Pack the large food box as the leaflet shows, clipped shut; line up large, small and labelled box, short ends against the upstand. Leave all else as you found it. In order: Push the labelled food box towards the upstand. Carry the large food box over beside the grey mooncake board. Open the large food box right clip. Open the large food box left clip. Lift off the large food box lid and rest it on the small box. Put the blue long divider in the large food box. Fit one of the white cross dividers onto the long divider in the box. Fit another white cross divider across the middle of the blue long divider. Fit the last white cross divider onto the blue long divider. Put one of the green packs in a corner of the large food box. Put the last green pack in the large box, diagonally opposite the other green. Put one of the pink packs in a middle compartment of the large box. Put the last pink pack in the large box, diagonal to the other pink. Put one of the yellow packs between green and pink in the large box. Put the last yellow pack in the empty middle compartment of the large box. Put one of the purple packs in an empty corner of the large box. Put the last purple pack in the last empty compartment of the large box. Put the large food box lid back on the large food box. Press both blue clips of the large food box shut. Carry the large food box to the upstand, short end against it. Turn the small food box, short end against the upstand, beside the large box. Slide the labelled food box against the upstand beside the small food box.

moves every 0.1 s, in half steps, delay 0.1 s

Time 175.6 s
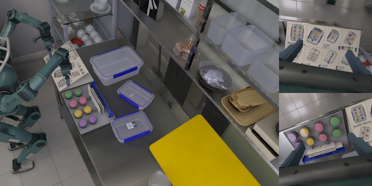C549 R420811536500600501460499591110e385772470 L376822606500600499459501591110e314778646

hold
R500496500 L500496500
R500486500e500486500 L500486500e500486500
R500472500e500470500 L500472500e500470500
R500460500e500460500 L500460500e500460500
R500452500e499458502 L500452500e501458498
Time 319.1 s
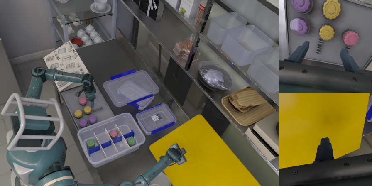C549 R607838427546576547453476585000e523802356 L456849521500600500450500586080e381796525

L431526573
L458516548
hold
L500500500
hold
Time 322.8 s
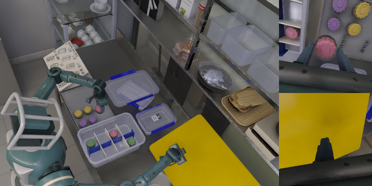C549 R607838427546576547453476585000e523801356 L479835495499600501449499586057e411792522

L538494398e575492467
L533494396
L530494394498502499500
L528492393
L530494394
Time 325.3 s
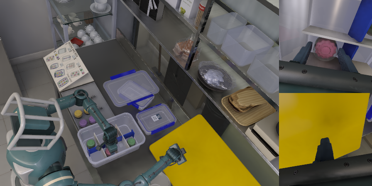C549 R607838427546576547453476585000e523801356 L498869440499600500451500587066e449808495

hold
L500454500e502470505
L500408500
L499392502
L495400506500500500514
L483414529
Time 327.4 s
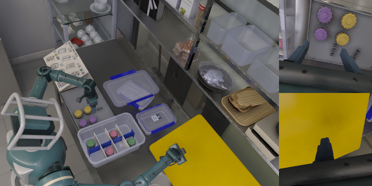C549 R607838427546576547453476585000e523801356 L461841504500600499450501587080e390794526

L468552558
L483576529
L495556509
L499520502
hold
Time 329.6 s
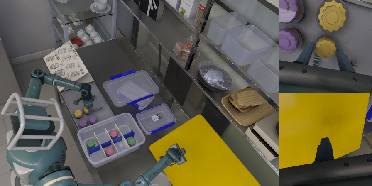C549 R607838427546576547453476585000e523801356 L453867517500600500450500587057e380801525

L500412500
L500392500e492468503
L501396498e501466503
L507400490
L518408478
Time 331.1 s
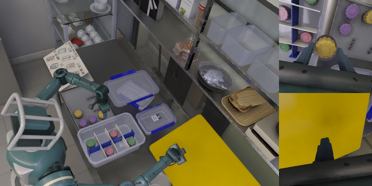C549 R607838427546576547453476585000e523802356 L485831482499600501450499586057e421790519

L570500421
L571500422
L569500423
L568504425
L561528433
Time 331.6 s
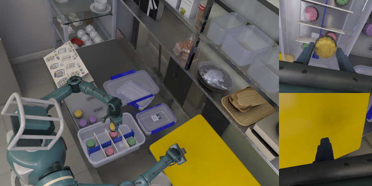C549 R608838427546576547453476585000e523801356 L504831461500600500450500587057e444789503

L551556445e542520448
L530582468e524532472
L512590490
L502560501
hold
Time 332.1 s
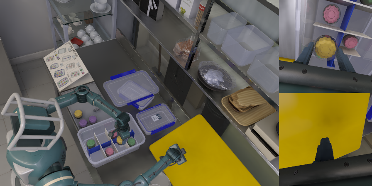C549 R607838427546576547453476585000e523801356 L515847449500600501451500587057e453795491

L499500502
L499500502
hold
hold
L501532503
L501564503499500502500
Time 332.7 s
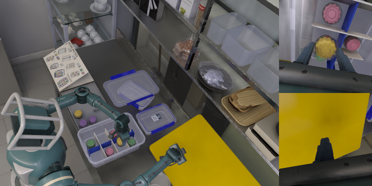C549 R607838427546576547453476585000e523801356 L515850449500600500451500587057e453797492

L501576503
L501568498
L501552498
L500534500499500497510
L500516500498500499509
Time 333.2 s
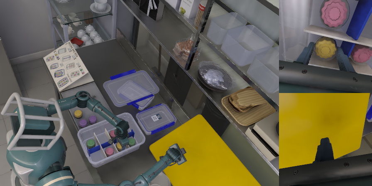C549 R607838427546576547453476585000e523801356 L515867449499600500451500587057e453806490

L500506500500500500500
L500500500
hold
hold
hold
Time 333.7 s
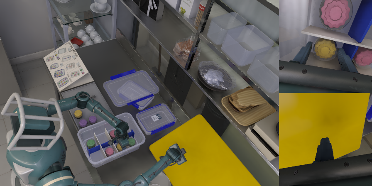C549 R607838427546576547453476585000e523801356 L515869449500600500451500587066e453807491

L500454500e502470505
L499408502e502446510
L498388504
L492394507500502500514
L470414523500506500500
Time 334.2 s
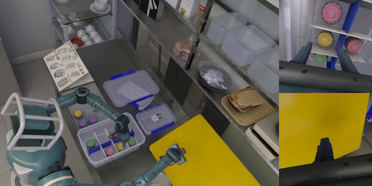C549 R607838427546576547453476585000e523801356 L515850450501600500451501587067e453798492

L445436542499512502500
L425468558501514503500
L417492565502516501500e428494571
L414504568500516500500
L412506567499518502500
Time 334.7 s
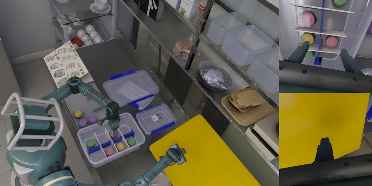C549 R607838427546576547453476585000e523801356 L497839463501600500461500592080e440792506

L412506567501518503500
L414506568502516501500
L414506568500516500500
L411506569499518502500
L411506569501518503500e390496527
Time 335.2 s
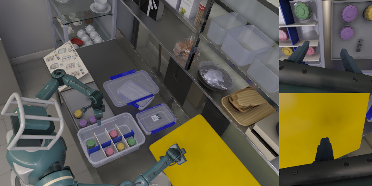C549 R607838427546576547453476585000e523801356 L473840482501600500477501597080e414794521

L414506566502516501500
L414506566502516501500
L414506568501516503500
L414508568499516502500
L420520565500516500500
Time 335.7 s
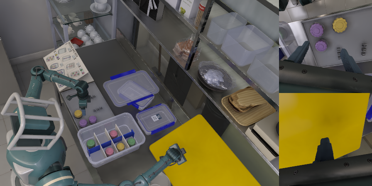C549 R607838427546576547453476585000e523801356 L450841500500600500492500600080e383794525

L443554545502512501500
L470580523502506501500
L489558508
L496520503
hold
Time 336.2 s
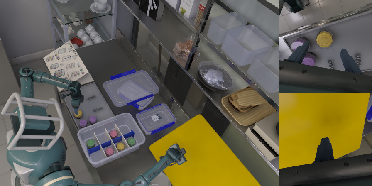C549 R608838427546576547453476585000e523801356 L439854508500600500500500600080e365796522

hold
L502528496
L504556493
L503564495
L503554499
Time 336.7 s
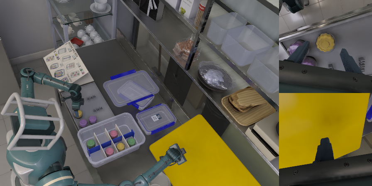C549 R607838427546576547453476585000e523801356 L439862507500600500499500600080e366797522

L500532500
hold
hold
L500498500500500500471
hold
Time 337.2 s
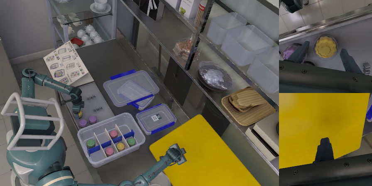C549 R607838427546576547453476585000e523801356 L439867507500600500499500600080e367799522

hold
hold
hold
hold
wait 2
L500456500500500500490
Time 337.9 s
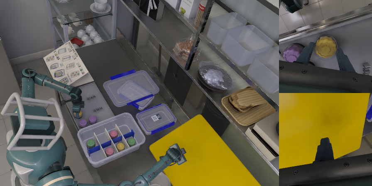C549 R607838427546576547453476585000e523801356 L439867507500600500499500600057e367799522

L500412500
L500394500
L505398494501498503500
L523410476499492502500e538482513
L545426456500486500500e567482518
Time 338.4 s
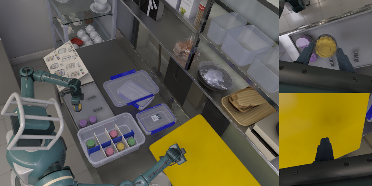C549 R607838427546576547453476585000e523801356 L440844506500600500498500600057e367795522

L562454440500480500500e592488518
Re501500498 L572478429500478500500e608494513
L577488425498476499500e615492503
L577488425498476499500
L577488425498476499500
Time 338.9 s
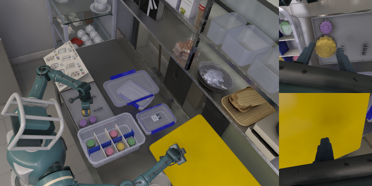C549 R608838427546575547453476585000e523801356 L458835489499600501478499598057e392792526

L577490425498476499500
L576490426498476499500
L573494427498476499500
L569518432498478499500
L558546444499482497500
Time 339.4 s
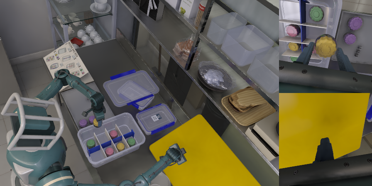C549 R607838427546576547453476585000e523801356 L479833469499600500457500590057e422790518

L535576466501488498500
L514590487e510540494
Re499506502 L500562500498500499500e497524501
L499522502
L499502502
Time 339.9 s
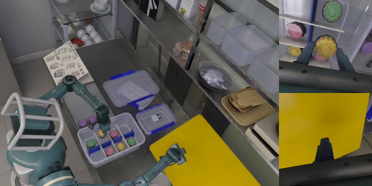C549 R607838427546576547453476585000e523801356 L485850462500600500450500587057e431797513

hold
hold
hold
L501532498
L501564498
L498574499
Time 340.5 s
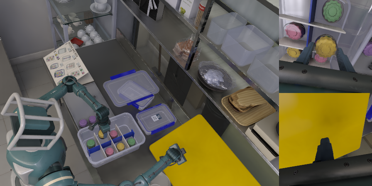C549 R607838427546576547453476585000e523802356 L485855462500600500451500587057e431799513

L500566500500498500500
L500550500
L500534500500500500510
L500516500500500500509
L500506500500500500500
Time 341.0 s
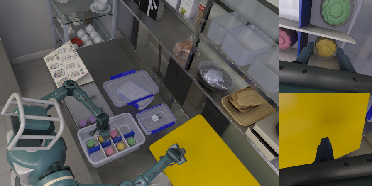C549 R607838427546576547453476585000e523802356 L485869462499600500450500587064e430807512

L500500500
hold
hold
hold
L500454500
L500408500e504450505
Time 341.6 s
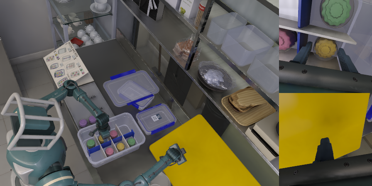C549 R607838427546576547453476585000e523802356 L485868462499600500450500587066e430807512

L498392499
L495402504500500500514
L485418526
L473436549
L460466569
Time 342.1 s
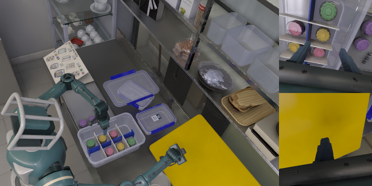C549 R608838427546576547453476585000e523801356 L483842466500600500450500587079e429795515

L455492580
L452504585e418500532
L450508585502500501500e415498526
L451516583e416502520
L456530577
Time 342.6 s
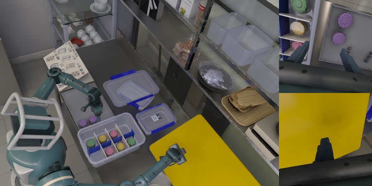C549 R607838427546576547453476585000e523801356 L470840488500600500450500587080e408793523

L472558551500498500500
L487576525
L495552509
L498518504
hold
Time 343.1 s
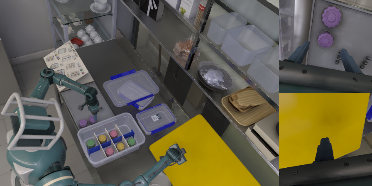C549 R608838427546576547453476585000e523802356 L465854497500600500449500586080e395798525

hold
L503528499
L503558499
L502564501
L499554502
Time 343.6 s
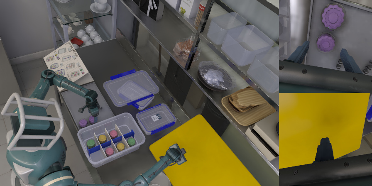C549 R607838427546576547453476585000e523802356 L465862497500600500449500586080e396801525

L500532500
hold
L500500500
L500500500500500500471
hold
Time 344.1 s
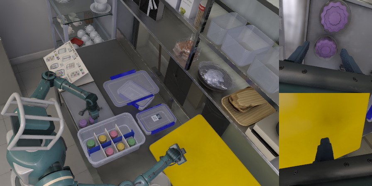C549 R607838427546576547453476585000e523802356 L465867497500600500449500586079e396803525

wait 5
L500500500500500500490
hold
hold
hold
hold
L500456500
L500412500e498464504
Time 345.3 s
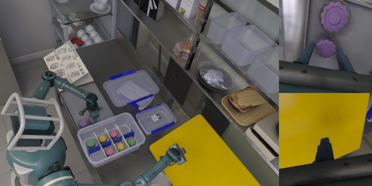C549 R607838427546576547453476585000e523802356 L465867497500600500449500586057e396803525

L500392500e501458503
Re500500500 L501394498e506460501
L511400497
L527408491
L556434483
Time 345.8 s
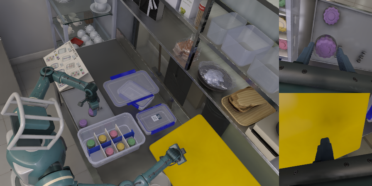C549 R607838427546576547453476585000e523802356 L466841497500600500449500586057e397794525

L583460475
L598482471
L600494470
L600500470501502498500
L600502470e593488451
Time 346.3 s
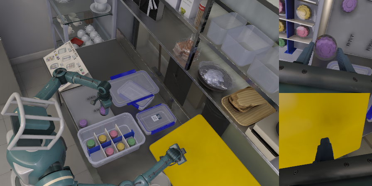C549 R608838427546576547453476585000e523801356 L487831491499600500449500586057e420790519

L600504470
L600508472
L589530476
L573558481
L543584491
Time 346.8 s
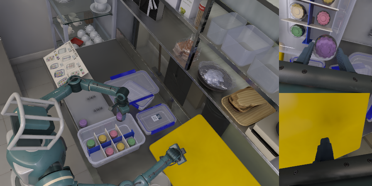C549 R607838427546576547453476585000e523801356 L514833483499600500450500587057e443789504

L517592497
L502562501
L499522502
L500502500500500500500
L500500500
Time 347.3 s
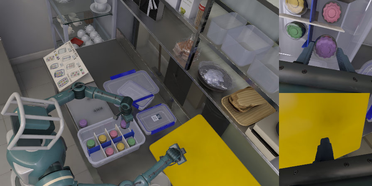C549 R607838427546576547453476585000e523801356 L519850482500600500450500587057e447797500

hold
L500504500
L498532499e500510500
L497560501e497522501
L499572502e499534497
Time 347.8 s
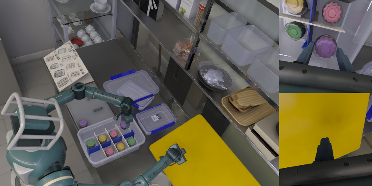C549 R607838427546576547453476585000e523801356 L519853481500600500450500587057e447798500

L500568500e500532496
L501550498
L500534500500500500510
L500516500500500500509
hold
